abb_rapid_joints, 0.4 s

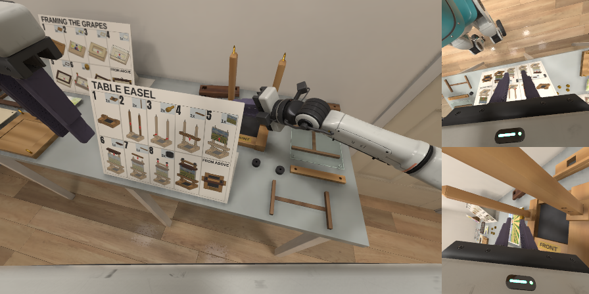R joints 53 42 -70 96 -130 25 -90, 620 -58 123, 64 62 -46, -15 -49 -86, 24. L joints 125 59 -94 121 -61 102 -133, 339 239 322, 0 0 -100, 30 95 0, 34. Torso joints 362. Base. Head 0 54. Camera 144 0 541, 59 0 -81, 0 -100 0
T_ROB_R: MoveAbsJ [53.3,42.0,-69.8,96.1,-129.6,25.1,-89.9], vmax, fine, tool0;
T_ROB_R: g_MoveTo 23.5;
T_ROB_L: MoveAbsJ [124.9,58.5,-94.3,120.6,-61.0,102.1,-132.7], vmax, fine, tool0;
T_ROB_L: g_MoveTo 34.3;
Set_torso [361.6];
Set_base [0.0,0.0,0.0];
Set_head [-0.3,53.9];

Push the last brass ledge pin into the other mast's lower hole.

T_ROB_R: MoveAbsJ [52.0,43.4,-67.9,98.0,-130.1,26.0,-87.1], vmax, fine, tool0;
T_ROB_L: MoveAbsJ [125.0,58.5,-94.3,120.5,-60.9,102.2,-132.7], vmax, fine, tool0;
Set_base [0.0,-0.1,0.0];
